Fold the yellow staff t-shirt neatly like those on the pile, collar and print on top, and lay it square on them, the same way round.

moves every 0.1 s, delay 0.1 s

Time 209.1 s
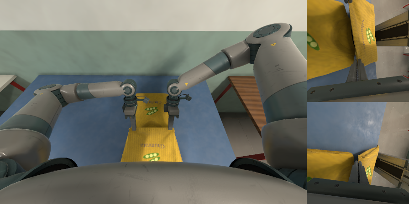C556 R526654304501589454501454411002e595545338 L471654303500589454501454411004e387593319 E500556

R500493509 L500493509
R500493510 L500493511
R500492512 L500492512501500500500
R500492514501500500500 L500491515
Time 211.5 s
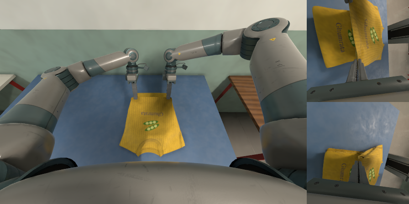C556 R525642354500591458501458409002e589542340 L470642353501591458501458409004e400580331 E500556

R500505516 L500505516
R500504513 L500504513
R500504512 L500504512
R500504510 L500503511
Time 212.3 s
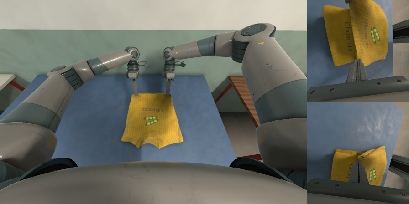C556 R525645362501591459501459409002e585546341 L470645361501591459501459409004e405580333 E500556

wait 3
L500499500
R500498499 L500499499
R500496499500499501500 L500496498
R499493499 L500494496501499500500e498495501
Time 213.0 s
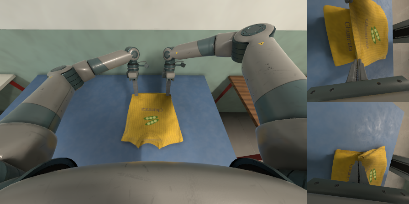C556 R525645362501591460501460409002e585546341 L470645362501591459501459409004e405580333 E500556

R499490499501498501500 L500491494501498500500
R499488499501497500500 L499489492501496500500
R498486500501495500500 L499487491500495500500
R498485500501494500500 L498485490501494500500
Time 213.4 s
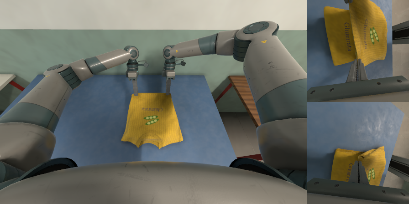C556 R525642362501592460504460408002e585545341 L470643360502592460504460408004e403578333 E500556

R497483501501493500500 L498483487501493500500
R497482502502491500500e489489502 L498481485501492500500
R495480503502489500500e486487502 L498480482501489500500
R494480504503487500500 L498480480502487501500
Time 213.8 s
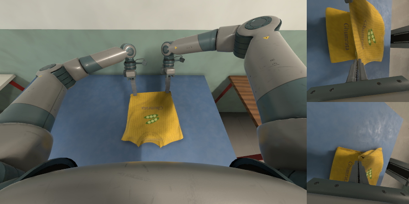C556 R524637363504592462512461408002e584541341 L470637356505592462511462408004e398577331 E500556

R492481505503485500500 L498480478502485501500
R492482506503484500500 L499482476502484501500
R491484507503482501500 L500484474502483501500
R489487508503481501500 L501487474502482501500
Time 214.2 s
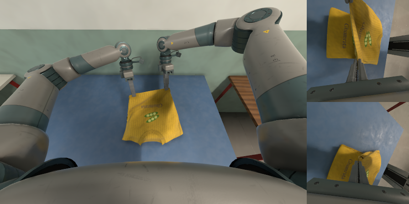C556 R521632365510593466527464410002e580537341 L469632350510594466527465410004e391575328 E500556

R488490508503480501500 L502489474502481501500
R486491509503480501500 L503491475502480501500
R485493509503480502500 L504493475502480501500
R485494509503481502500 L505495477502480501500
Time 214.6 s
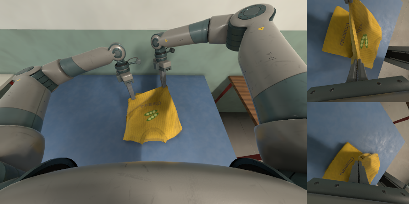C556 R517629368516595471546467418002e574535342 L470629342515595472546468417004e384574324 E500556

R486495508503482502500 L505496479502482501500
R487496507503483502500 L506496482502483501500
R489497506502485501500 L506497485501486501500
R490498504502488501500 L505498487501488501500
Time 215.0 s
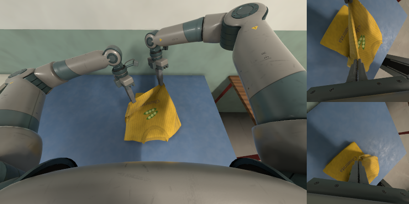C556 R512627371519596478563471428002e569535343 L471627335519596478562471428004e380575321 E500556

R491499504501490501500 L505499489501490501500
R492499503501491501500 L504499491501491501500
L504499494500494501500
hold
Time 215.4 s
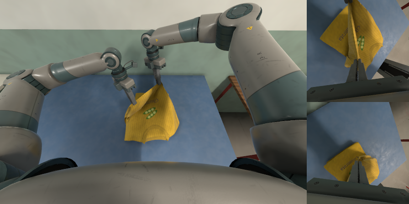C556 R509627373520596481571472435002e565535343 L472627332521596481571472435004e378575320 E500556

hold
hold
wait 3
L501498499501499500500
R502498498
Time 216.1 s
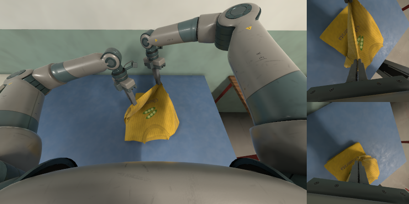C556 R509627373521596481572472436002e564535343 L473627332521596481572472436004e378575320 E500556

hold
hold
hold
hold
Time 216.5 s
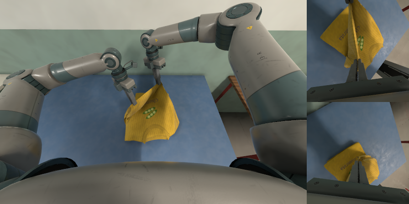C556 R509627373521596481572472436002e565535343 L473627332521596482572472436004e378575320 E500556

hold
B500502500
B500508500
B500516500
L499499499500500500500 B500524500
B501533501
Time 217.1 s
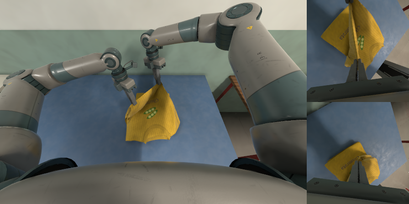C556 R509627373520596481572473436002e563535343 L472627332520596482572473436004e377575320 E500556

B501541501
B501547501
L498500499 B500553501
B501558501
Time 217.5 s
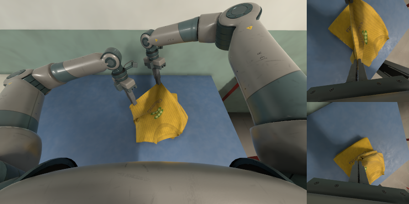C556 R509627373520596481572472436002e564535343 L473627332520596482572473436004e378575320 E500556

B501562500
B501565501
B501568501
B501569501
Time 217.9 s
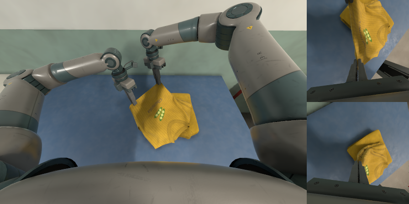C556 R509627373521596482572472436002e564535343 L473627332521596482572473436004e378575320 E500556

B501569501
B501568501
B501566501
B501563501
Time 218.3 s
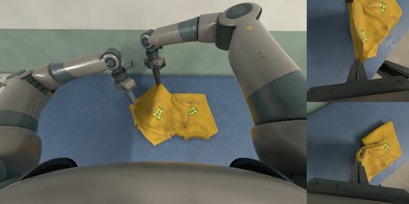C556 R509627373521596482572472436002e565535343 L473627332521596482572472436004e379575320 E500556

B500559501
R502499499 B500554501
B501548501
B501541501
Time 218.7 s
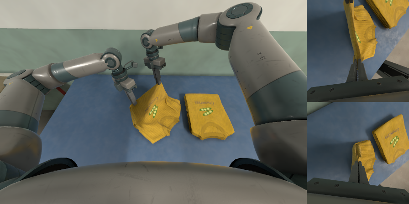C556 R509627372521596481572472436002e565535343 L473627332521596482572472436004e379575320 E500556

B500534500
R503499499500500501500 B500526500
B501518500
B500509500
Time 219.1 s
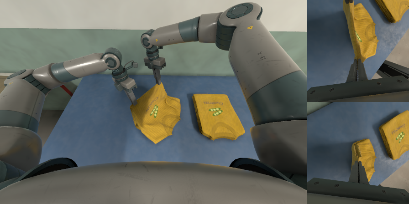C556 R510627373521596481572472436002e566535343 L474627332521596482572472436004e380575320 E500556

hold
hold
hold
R499499499
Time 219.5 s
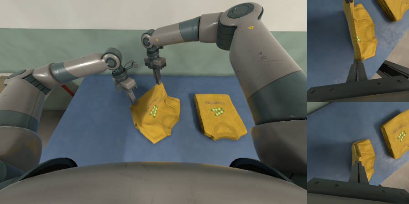C556 R510627373520596481572473436002e565535343 L473627332521596482572473436004e379575320 E500556

hold
hold
hold
hold
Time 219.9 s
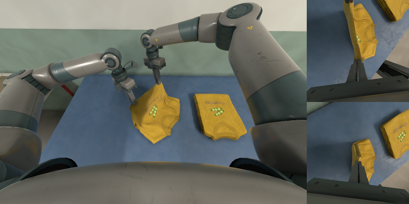C556 R509627373520596481572473436002e565535343 L473627332521596482572472436004e379575320 E500556

hold
hold
hold
hold
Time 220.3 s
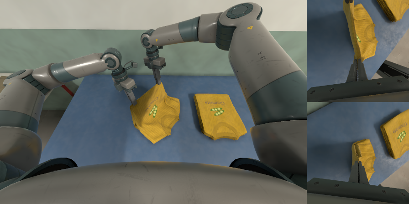C556 R509627373520596481572473436002e565535343 L473627332521596482572473436004e378575320 E500556

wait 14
R503497496500501500500 L501496498500501500500
R505494494500502500500 L502493496500502500500
R507491492500503500500 L503490495500503500500
R509489490500503500500 L504488494500504500500
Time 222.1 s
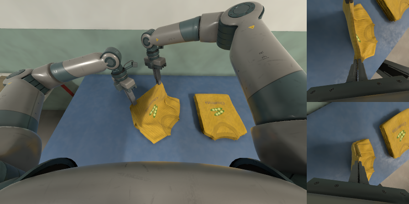C556 R510626372520596481571473435002e566534343 L473626331521596482571472435004e379575320 E500556

R510487488500504500500 L505486494500504501500
R512485487500505500500 L504485493500505501500
R513483484500506500500 L505483493500506501500
R515480482500507500500 L505481492500507500500
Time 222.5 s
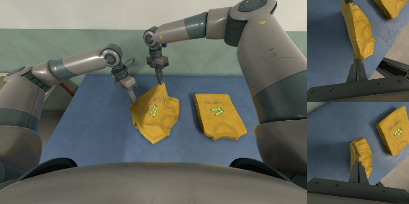C556 R513622368519596481568473432002e570531342 L474622330519596481568473432004e380573322 E500556

R517478479500509500500 L506478491500509500500
R518476476499510500500 L505475490500510500500
R519473473499512500500 L505472491500512500500
R520471470499513500500 L505471491499513500500
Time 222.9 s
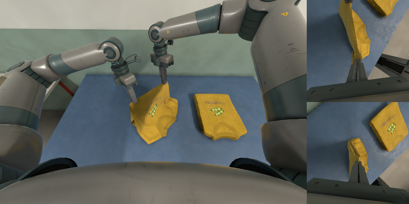C556 R518615362517596479561473425002e578526340 L475615327517596479561473426004e382569324 E500556

R520469468500514500500e530476486 L505469490499514500500
R519468466500515500500e530475484 L505469490500515500500
R518468465499516500500e530476483 L504468491500516500500
R517468464499517500500 L503468492500517500500
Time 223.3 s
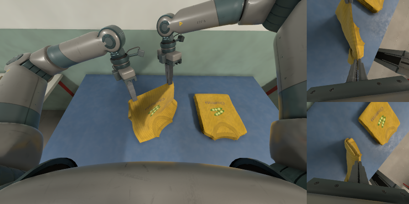C556 R524606352513596477548473417002e588518335 L477606325514596476548473417004e386564328 E500556

R516469463499517500500 L502469493500517500500e512473509
R515470463499517500500 L502470493500517500500e511468508
R513472464499517500500 L502471494500517500500e510466507
R512473466499517500500 L503473495500517500500e511467506
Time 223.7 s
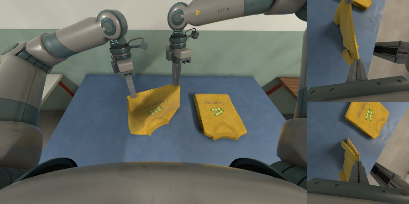C556 R529596341508596474532473409002e599510329 L477596323509596474532472409004e390555331 E500556

R510476468500516499500 L502475497500516500500e509467504
R507478470499514499500 L502479498500515500500e510473504
R506481473500513500500 L502481498500513500500e508478503
R504483476499511500500 L501483498500511500500e509482503
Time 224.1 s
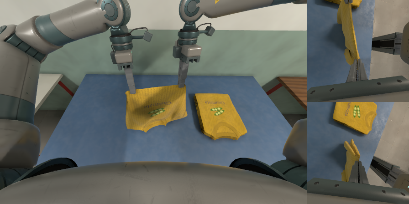C556 R532588331504596473515473405002e606504322 L478588322504596473515472405004e392544332 E500556

R504486480500510500500 L501486498500510500500e505481501
R502488482499509500500 L501487498500509500500e506483501
R502489484500508500500 L501489499500508500500e505487501
R501491486500506500500 L501491499500507500500
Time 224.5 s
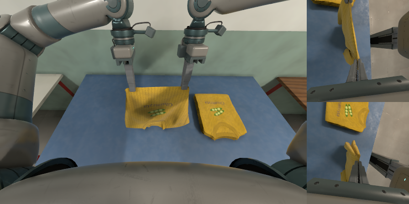C556 R533584325501596473505473404002e610500318 L478584322501596472505472404004e395538333 E500556

R501493490500504500500 L501494499
hold
L500498499
hold
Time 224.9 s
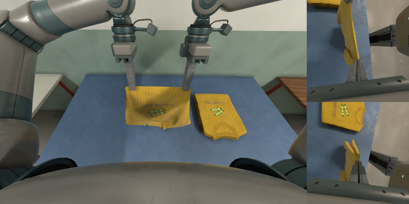C556 R533583322500596472500472404002e612498315 L479582322500596472500472404004e396536334 E500556

hold
hold
hold
R498499499 L499499498
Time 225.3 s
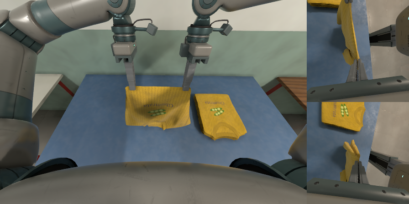C556 R533583322500596472500472404002e612498315 L479582322500596472500472404004e396536333 E500556

L498499498
hold
hold
hold
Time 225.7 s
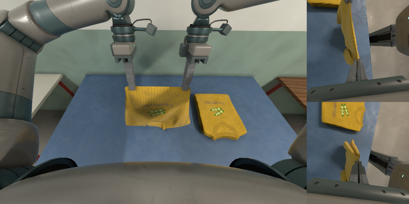C556 R533582322500596472500472404002e612498315 L478582322500596472500472404004e396536333 E500556

hold
hold
hold
L500499499
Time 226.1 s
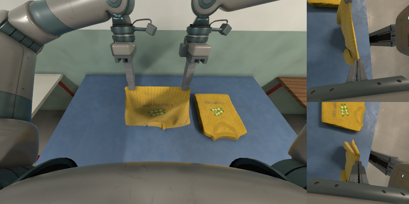C556 R533583322500596472500472404002e612498316 L478582322500596472500472404004e396536333 E500556

hold
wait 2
B498500500
B490500500
B476499500
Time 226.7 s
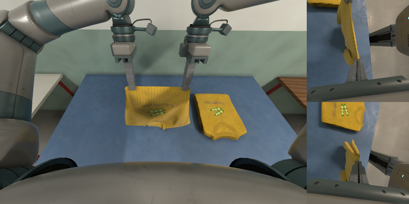C556 R533583322500596472500472404002e612498315 L478582322500596472500472404004e396536333 E500556

B461498499
B449498499
B442498499
B441497499
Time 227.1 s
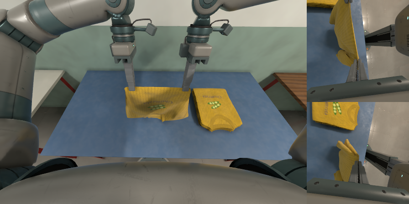C556 R533582321500596472500472404002e612498317 L478582321500596472500472404004e396536335 E500556

B445497498
B453498499
B465499499
B480499499
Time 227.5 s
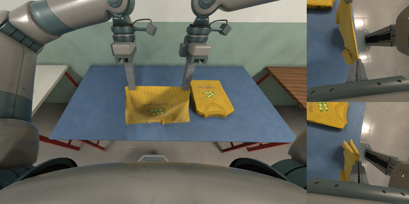C556 R533582323499596473500473404002e612499319 L478582323500596472500472404004e396536337 E500556

hold
hold
hold
hold
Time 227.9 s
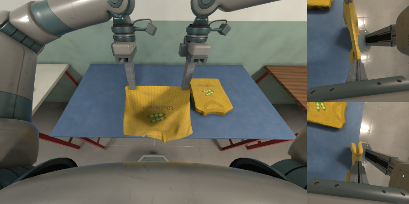C556 R533583323500596472500472404002e612499316 L478583323500596472500472404004e396537333 E500556

hold
hold
hold
hold
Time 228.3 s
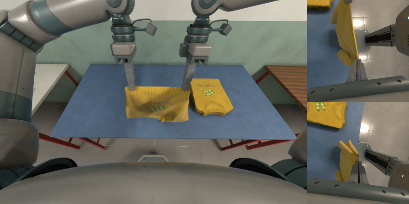C556 R533582322500596473500473404002e612498316 L478582322500596472500472404004e396536334 E500556

hold
hold
hold
hold
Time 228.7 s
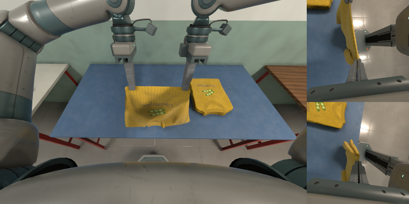C556 R533583322500596472500472404002e612498315 L478582322500596472500472404004e396536333 E500556

R500499498
hold
hold
hold
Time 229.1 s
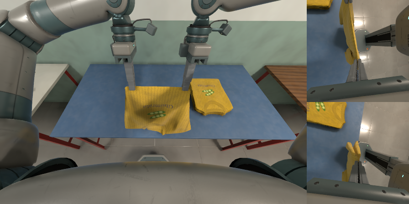C556 R533583322500596472500472404002e612498316 L478582322500596472500472404004e396536333 E500556

hold
hold
hold
hold
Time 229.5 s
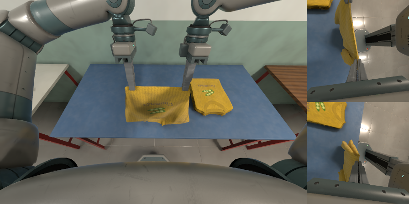C556 R533583322500596472500472404002e612498316 L478582322500596472500472404004e396536333 E500556

hold
hold
hold
hold
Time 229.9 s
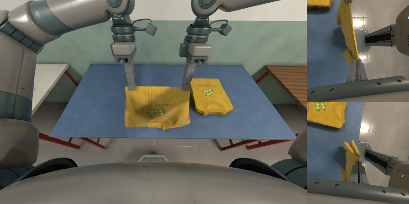C556 R533583322500596472500472404002e612498316 L478582322500596472500472404004e396536333 E500556

hold
hold
hold
hold
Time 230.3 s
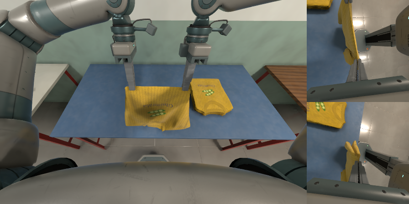C556 R533583322500596472500472404002e612498316 L478582322500596472500472404004e396536333 E500556

hold
hold
hold
hold
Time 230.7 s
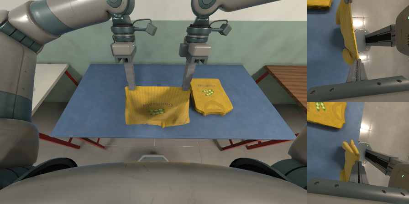C556 R533583322500596472500472404002e612498316 L478582322500596472500472404004e396536333 E500556

hold
hold
hold
hold
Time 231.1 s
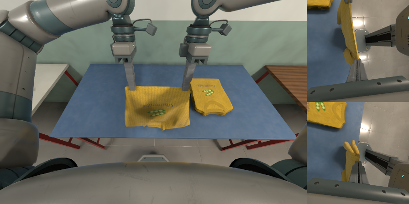C556 R533583322500596472500472404002e612498316 L478582322500596472500472404004e396536333 E500556

hold
hold
hold
hold
